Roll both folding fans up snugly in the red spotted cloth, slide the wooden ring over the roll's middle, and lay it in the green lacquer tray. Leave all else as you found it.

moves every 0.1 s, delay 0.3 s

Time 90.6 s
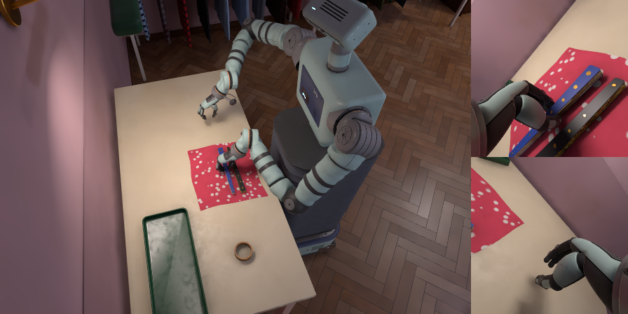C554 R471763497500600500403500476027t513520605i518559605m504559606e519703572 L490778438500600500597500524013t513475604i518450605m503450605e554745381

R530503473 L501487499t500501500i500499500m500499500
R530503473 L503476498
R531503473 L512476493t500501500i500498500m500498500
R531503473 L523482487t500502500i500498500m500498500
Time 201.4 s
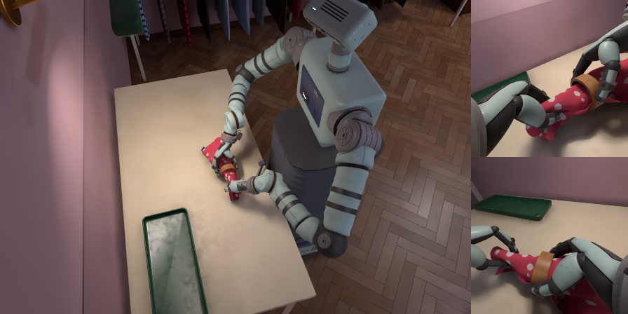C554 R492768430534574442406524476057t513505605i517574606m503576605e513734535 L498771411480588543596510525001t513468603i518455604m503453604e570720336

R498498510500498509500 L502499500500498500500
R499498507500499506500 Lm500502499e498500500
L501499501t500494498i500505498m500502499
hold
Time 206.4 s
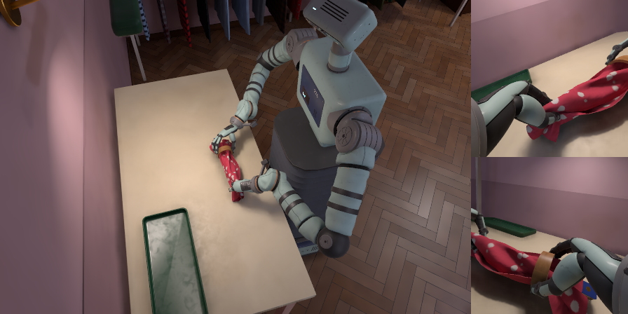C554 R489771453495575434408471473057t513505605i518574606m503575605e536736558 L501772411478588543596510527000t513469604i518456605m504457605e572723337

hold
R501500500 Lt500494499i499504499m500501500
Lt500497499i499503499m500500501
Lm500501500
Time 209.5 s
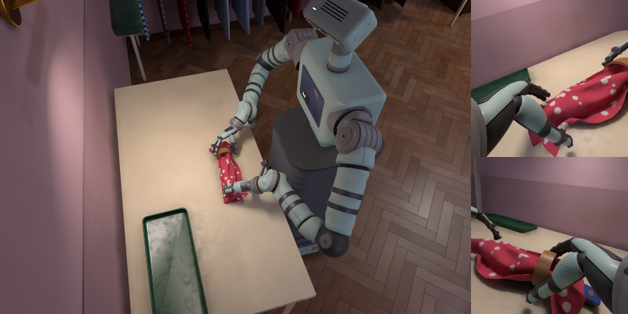C554 R490772454497576435407474473076t513495605i518583606m503584605e536735559 L501774412478588543596510527079t512506604i517415605m504414605e572724337

R477488525494496494500 L500480504
R470492528493495492500 L498479509501500501500
R467497528492495490500 L496483517503501501500
R468502526491495490500 L493488526504501501500e483510514
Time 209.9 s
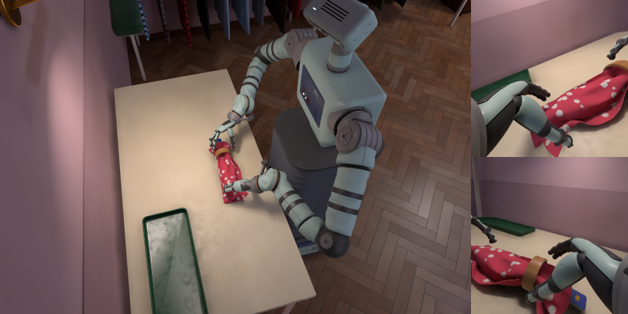C554 R486766460502574432407477472076t513495605i518583606m503584605e530725566 L501770412478588543596510528079t512506604i517415605m504414605e571722337

R474509522492496491500 L492492532505500501500e481515519
R481517515493496492500 L492494534505500501500e483517522
R487521510494496493500 L493494533505501501500e484516523
R490522508494496494500 L493494533505501501500e485515523
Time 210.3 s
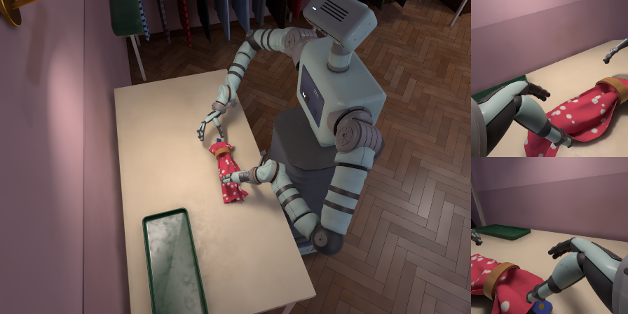C554 R472766472517563425407486467076t513495605i518583606m503584605e520711569 L499764421478586547596510527079t512506604i517415605m504414605e565726342

R494516505496497496500 L493495533506500501500e486514524
R498506502 L492494532506500501500e486512525
L495495524504501501500e490508518
L499497510e496503508
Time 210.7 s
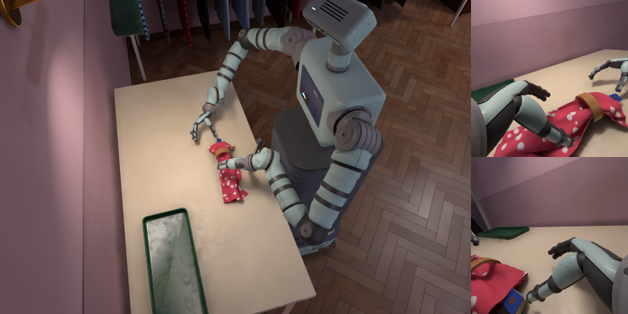C554 R466776476528553420408492462076t513495605i518583606m503584605e513711563 L495762436477582553596509527079t512506604i517415605m504414605e558733353

Le499500501
hold
hold
hold
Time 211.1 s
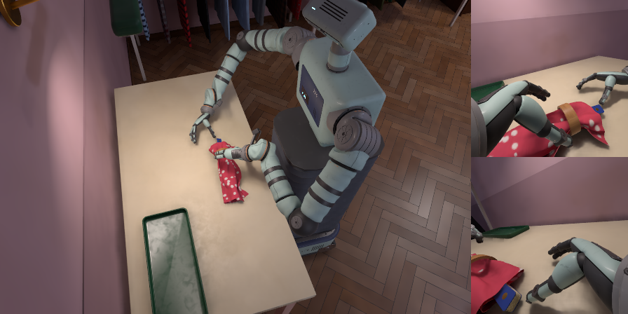C554 R466777477529553420408493462076t513495605i518583606m503584605e513711563 L493760444477579557596509527079t512506604i517415605m504414605e555735358

R501498499
hold
hold
R503498500500502500500 L498504502502500494500
R504499500500504500500 L495509505503501488500
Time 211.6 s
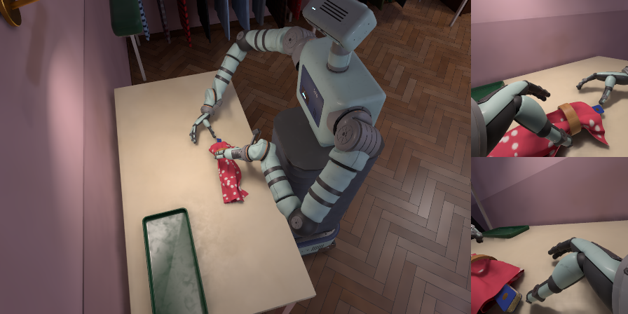C554 R466777476529553420408493462076t513495605i518583606m503584605e513711563 L493761444477579557596509527079t512506604i517415605m504414605e555735358

R504499501500505500500 L493509507504502486500
R505499501500505500500 L493509506504502485500
R505499501500505500500 L494509506504502485500e482489504
R505498501500504500500 L494510506504501486500e483489505
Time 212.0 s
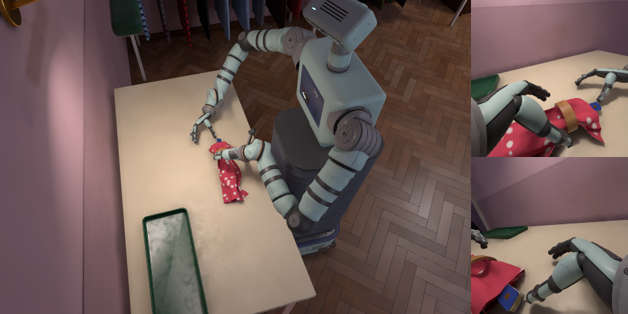C554 R467777477525553419406493467076t513495605i518583606m503584605e516713564 L491764446489579560596494526079t512506604i517415605m504414605e551734359

R505498501500504501500 L495511506503501489500
R505499501500505501500 L496511506502501492500
R505499501500505500500 L498511505
R505498500500504500500 L500510504
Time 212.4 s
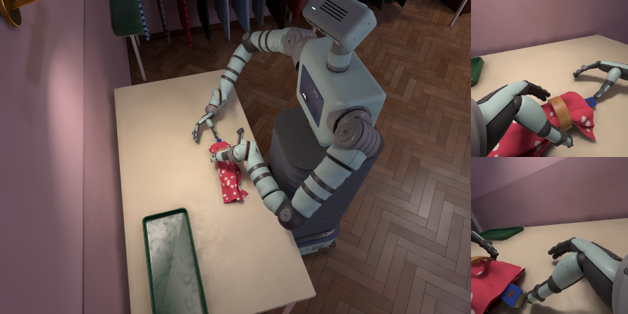C554 R468777477519553418404493473076t513495605i518583606m503584605e521716566 L488769450506576565593472523079t512506604i517414605m504414605e545730361

L501506502
R502498499499501500500
hold
R501499500
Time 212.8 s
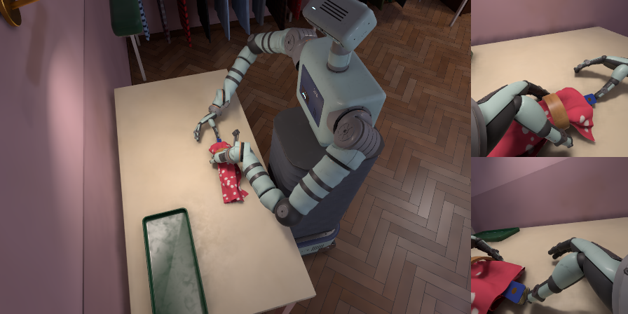C554 R470777478514553417403493479076t513495605i518583606m503584605e526719568 L488774452509575565593469522079t512506604i517414605m504414605e544731364

hold
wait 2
L502498499
hold
L501498499
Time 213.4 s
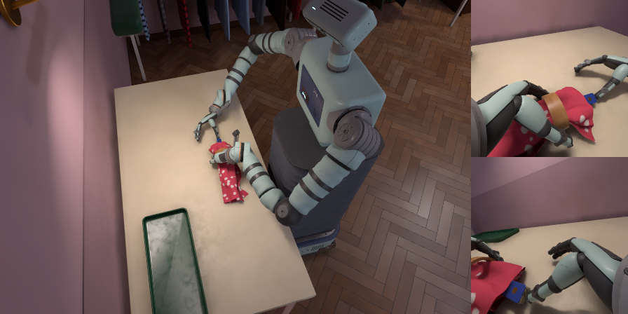C554 R470777478514553416402493479076t513495605i518583606m503584605e526720568 L488774452509575565593469522079t512506604i517414605m504414605e544731364

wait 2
Lt500493500i500506500m500505500
Lt500487500i500511500m500511500
Lt500487500i500511500m500512500
Lt500495500i500510500m500511500
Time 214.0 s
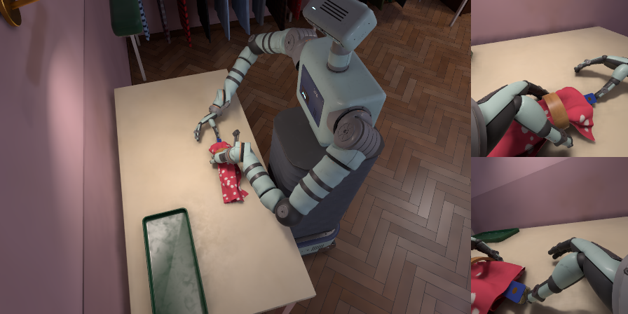C554 R470777478514553416402493479076t513495605i518583606m503584605e526719568 L488774451509575565593469522077t512505604i517416606m504415605e544731364

Lt500495501i500502501m500499500
Lt501485500i500507501m500500499
Lt502473498i500512500m500502499
Lt502473497i500516499m500506499
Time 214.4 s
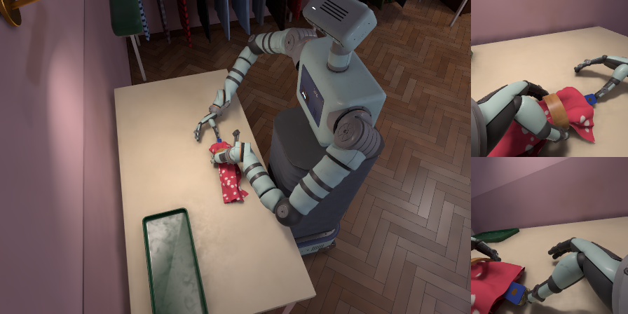C554 R470777478514553416402493479076t513495605i518583606m503584605e526719568 L488774451509575565593469522061t512499604i517425606m504426606e544731364

Li500518499m500508500
hold
hold
Lt501474496
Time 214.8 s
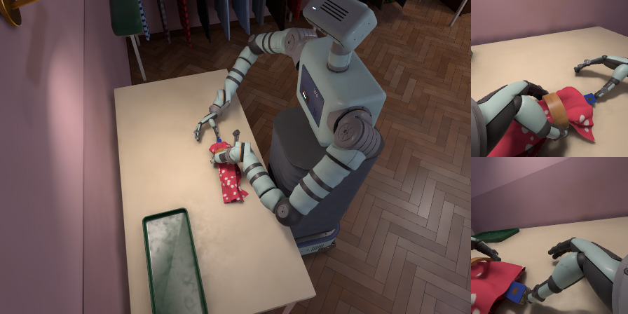C554 R470777478514553416402493479076t513495605i518583606m503584605e526719568 L488774451509575565593469522058t513495605i518424606m504425605e544731364

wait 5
R502498495
R503498490
R503498489
R503498489
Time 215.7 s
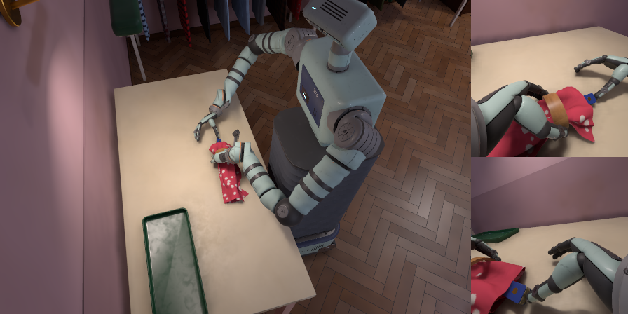C554 R470777477514552416402493479076t513495605i518583606m503584605e526720567 L488774452509575565593469522058t513495605i518424606m504425605e544731364

R503498489
R503498489t500501500
R503498489
R503498490
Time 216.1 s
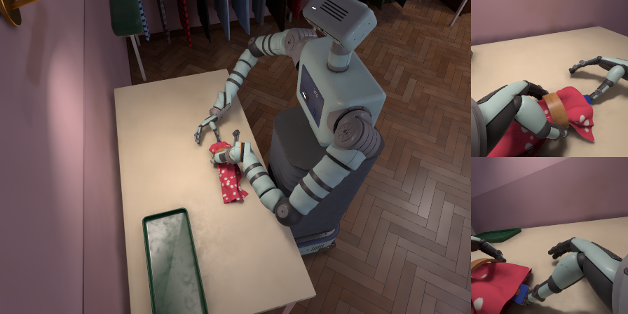C554 R471776472514552416402493479076t513495605i518583606m503584605e526722565 L488774451509575565593469522058t513495605i518424606m504425605e544731364

R502498493
R501498497
hold
hold
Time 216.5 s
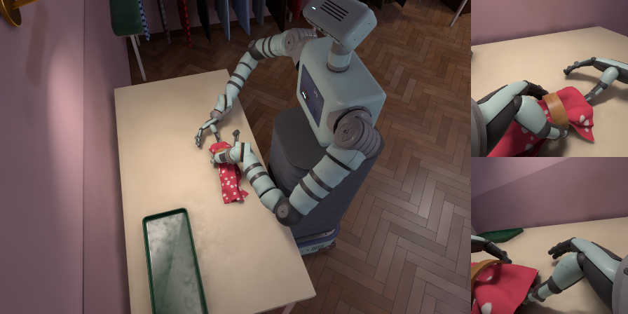C554 R471776469514553416402493479076t513495604i518583606m503584605e526725564 L488774451509575565593469522058t513495605i518424606m504425605e544731364

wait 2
R501498499
R502498495
R503498490
R503498488
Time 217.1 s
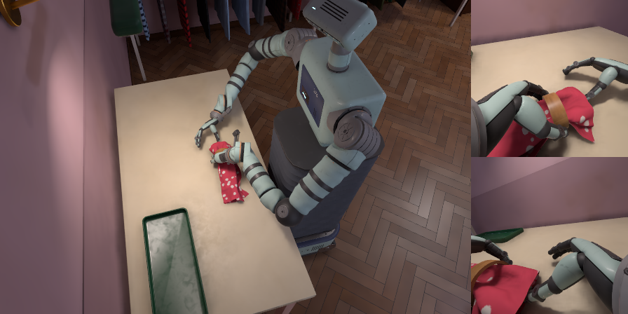C554 R471776469514553416402493479075t513495605i518583606m503584605e526725564 L488774451509575565593469522058t513495605i518424606m504425605e544731364

R503498489
R502498493
R501498499
R500496507
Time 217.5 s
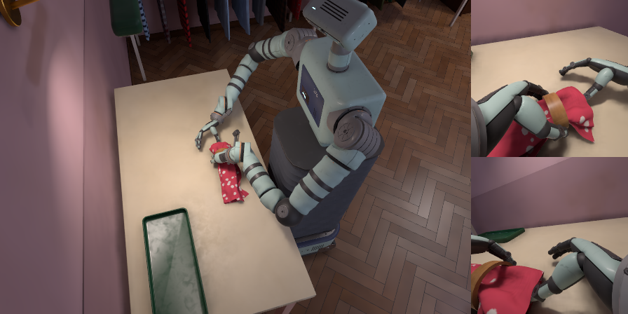C554 R472776465514552416402493479075t513495605i518583606m503584605e526727561 L488774451509575565593469522058t513495605i518424606m504425605e544731364

R499495515
R498494518
R498492518502500501500
R503483512508500502500
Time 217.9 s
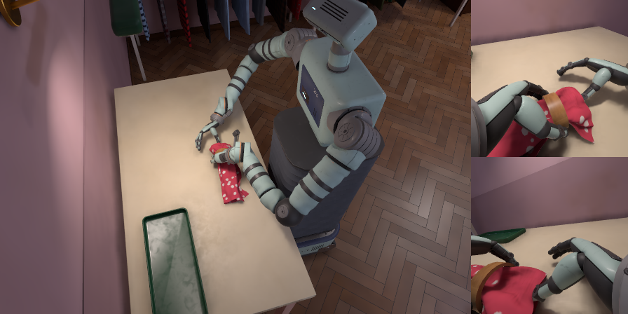C554 R472775466514553416402493479075t513495605i518583606m503584605e527725563 L488774451509575565593469522058t513495605i518424606m504425605e544731364

R509475505513501503500 Lt503475497i499518499m500508499
R514476497515501503500e498485509
R517482491516500503500
R519488486517500504500
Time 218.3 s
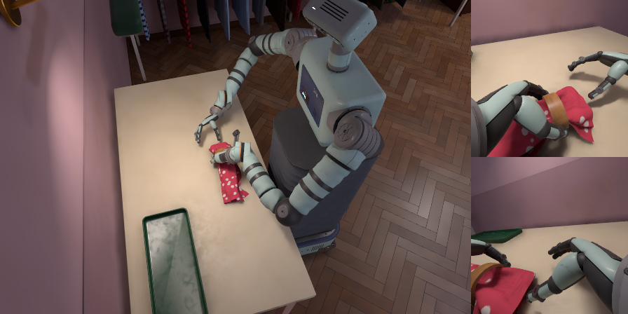C554 R472770473513559421403493479075t513495605i518583606m503584605e527718569 L488774452509575565593469522058t512495605i518424606m504425605e544731364

R520492483517500504500
R521493482517500504500
R520494483516500504500
R513496490510500502500 Lt501474496i499517499
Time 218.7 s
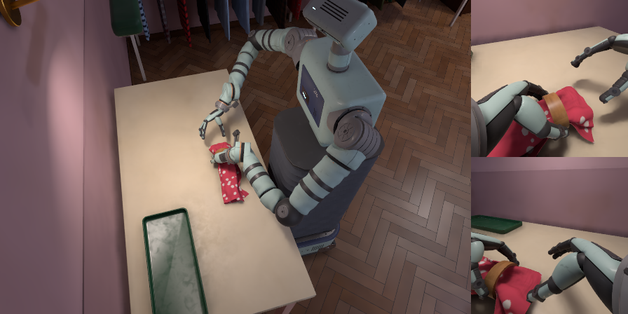C554 R479765469508578437403493478075t513495605i518583606m503584605e524717568 L488774451509575565593469522058t514495605i517424606m504425605e544731364

R505497497504500501500
hold
hold
hold
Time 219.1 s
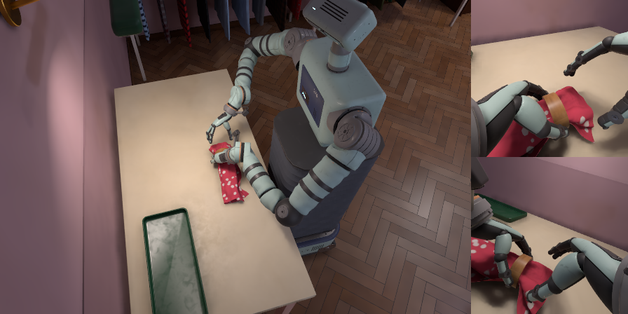C554 R485763464505588453403493477075t513495605i518583606m503584605e521721563 L488774451509575565593469522058t514495605i517424605m504425605e544731364

hold
R501507497t500494499i500506499m501506500
R501514495
R502517495 Lt500475496
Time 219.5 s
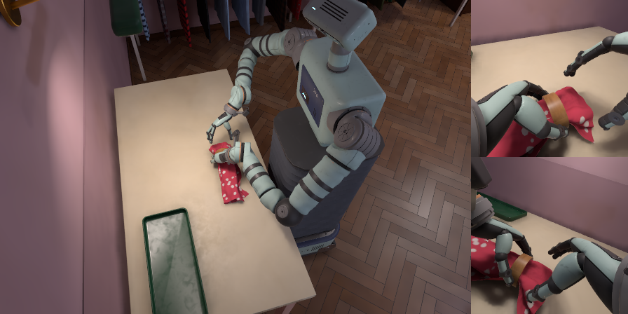C554 R485763464505588453403493477075t513495605i518583606m503584605e521721563 L488774451509575565593469522058t513495604i517424605m504425605e544731364

R503516495
R502514495
R502513496
R502512497e500504496
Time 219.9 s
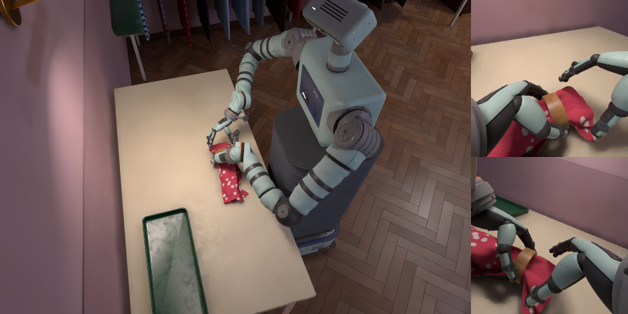C554 R486770462505588453403493477081t513490603i518589604m504589605e523726560 L488774451509575565593469522058t513495604i517424605m504425605e544731364

R502511497e499503496
R501506498e500503497
Re500502499
hold
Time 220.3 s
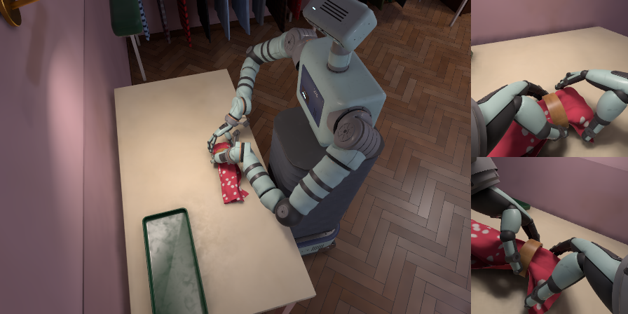C554 R486776460505588453403493477081t513490603i518589604m504589605e524728558 L488774451509575565593469522058t512495604i517424605m504425605e544731364

hold
hold
Rt500508501i500493501m500496500
Rt500514501i500488501m500491500
Rt500515501i500486501m500489500
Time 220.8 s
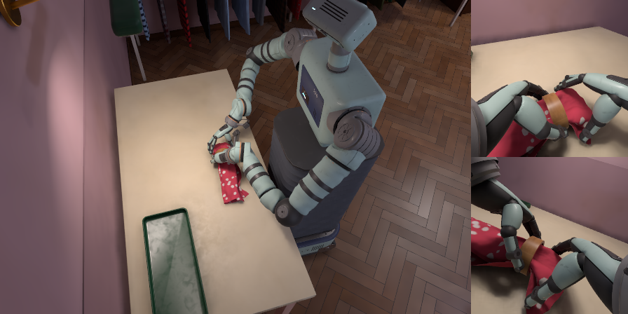C554 R486777460505588453403493477081t513490603i518589604m504589605e524729558 L488774451509575565593469522058t512495604i517424605m504425605e544731364

Rt500512500i500488500m500489500
Rt500512500i500489500m500488500
Rt500513500i500489500m500488500
Rt500513500i500489500m500488500
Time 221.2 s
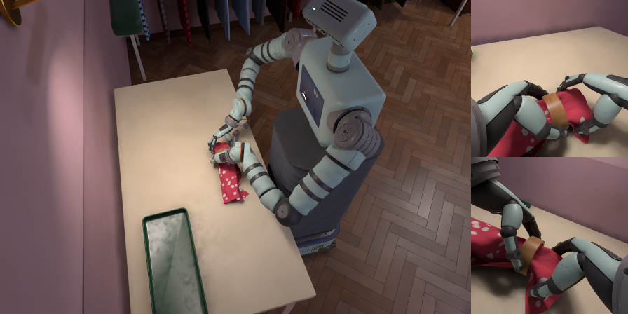C554 R486777460505588453403493477059t513505605i518574606m504579605e524729558 L488774451509575565593469522058t512495604i517424605m504425605e544731364

Rt500511500i500488500m500488500
Rt500510500i500487500m500488500
Rt500499500i500498500m499487500
Rt500502499i500495499m499495499
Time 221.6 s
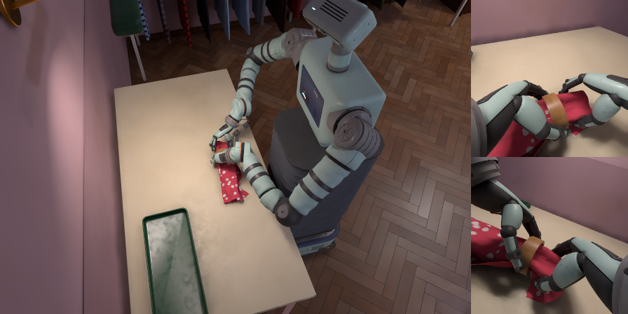C554 R486777460505588453403493477036t512516605i518564606m504564606e524729558 L488774451509575565593469522058t512495604i517424605m504425605e544731364

Rt501509498i500491498m500497499
Rt502518495i500486496m500498498
Rt502520495i499486496m500496498
Ri499490497
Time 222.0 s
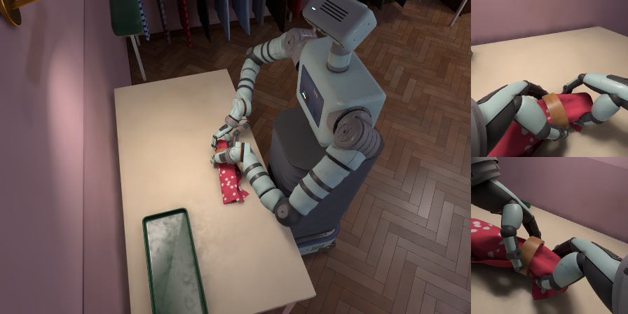C554 R486777460505588453403493477023t513520604i518556606m503554605e524729558 L488774451509575565593469522058t512495604i517424605m504425605e544731364

Rt500509497
Rt500501500i500496499m500500501
Rt499498501i500497500
hold
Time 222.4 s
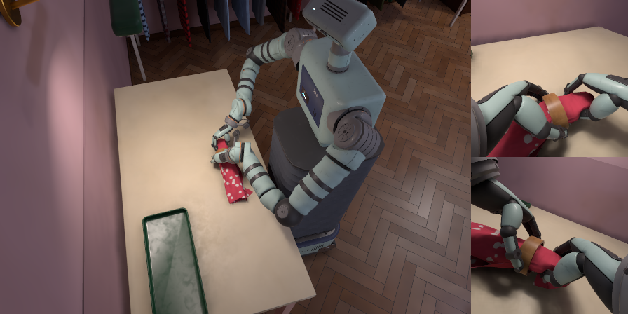C554 R486777460505588453403493477004t514533602i517549604m503551603e524729558 L488774451509575565593469522058t512495604i517424605m504425605e544731364

Rt500501500i500496499m500499500
hold
hold
R501494500i500496499 L502494497499499502500
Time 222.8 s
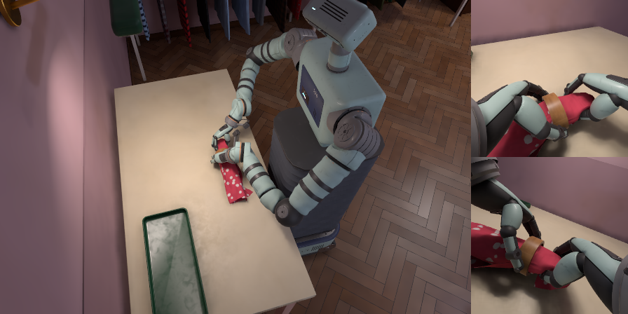C554 R486777460505588453403493477008t513530603i517549605m503551604e524729558 L488774451509575565593469522058t512495604i517424605m504425605e544731364

R501490500 L503489494499498505500
R501490500500499500500 L504489492499498506500
R501492500 L505490490498499507500
R501494500500499500500 L505493489498499508500
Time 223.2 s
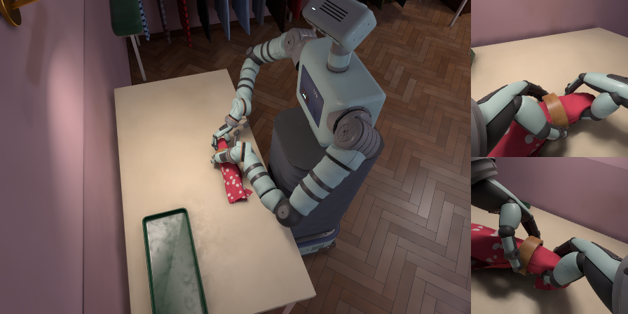C554 R486775460505588453403493477006t513530603i517548604m503551604e524728558 L488772450506576565593473524058t512495604i517424605m504425605e545731363

R501496499500499500500 L505496488498500508500
R500497499500499500500t500503499i500497499m500499500 L505497488498500508500
R500497500 L506497488498500508500e512500490
R501497500500499500500t500503499 L506497487498500508500e512499489
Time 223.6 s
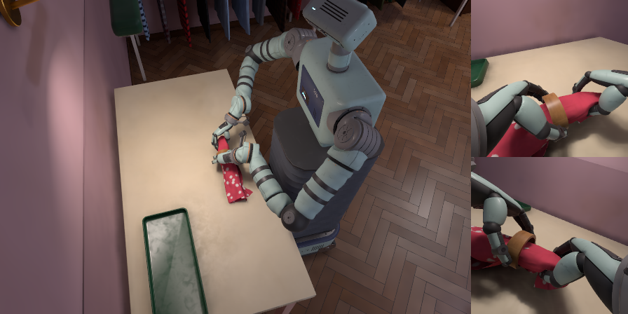C554 R486773460506588453403493475005t513531603i517547604m503551604e523727559 L490769446496578562595484525058t512495604i517424605m504425605e550733359

Rt500504499i500497499 L505497487498500508500e513501490
L506498488498500508500e514502491
Ri500496499m500499500 L506497488498500508500
Rt500504499 L506497488498500508500
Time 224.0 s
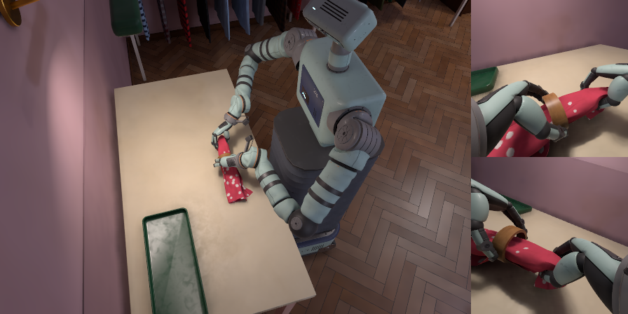C554 R486773460506588453404493474004t513532602i517546604m503550604e522726559 L491768440487579560597496526058t512495604i517424605m504425605e556733354

Rt500505499i500495499m500498500 L505497488498500508500
L503498493499500505500
Rt500506498i499494498m500498499
Rt500506498
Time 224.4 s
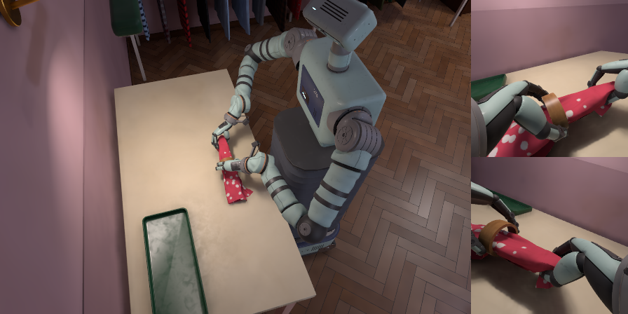C554 R486773460506588453404493474003t513532603i518546604m503549604e522726559 L493768435477579558596509526058t512495604i517424605m504425605e562734351

Rt500501500i500498499m501500500 L501498500
hold
Rt500502500
hold
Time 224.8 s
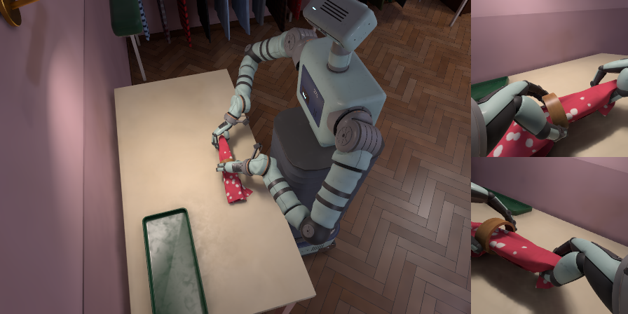C554 R486773460506588453404493474002t513532603i517546605m503548604e522726559 L493768434476578557596510526058t512495604i517424605m504425605e563734350

R500496499 L500496499
R495488495 L495488495
R490481491t500501500m499500500 L490481491
R487478488i500498500 L488478488e488483489
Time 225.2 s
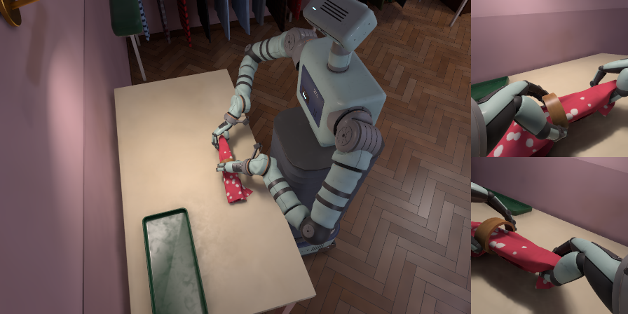C554 R486772460506588453404493474003t513532603i518546604m504549604e522726559 L493767434476578557596510526058t512495604i517424605m504425605e563734350

R486479486t500499500i500499500 L486479486e488480488
R482482483500500501500 L482482483500500501500e489480489
R478486480m500500501 L478486480e490480489
R475492476500500501500 L474492477499500501500e491481490
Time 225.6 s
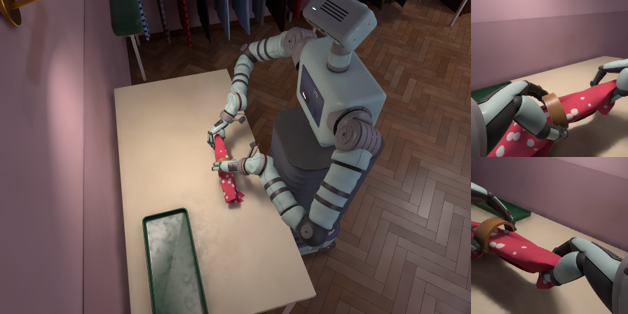C554 R480764455507588453404493474004t513531604i518546605m503549604e515723555 L487759429476578557596510526058t512495604i517424605m504425605e559727346

R472496475499500502500 L472496474e492482492
R471498475t500499500 L472497474500500502500e493483493
R472498475i500500501 L472498474
R472498475500500502500 L472498475
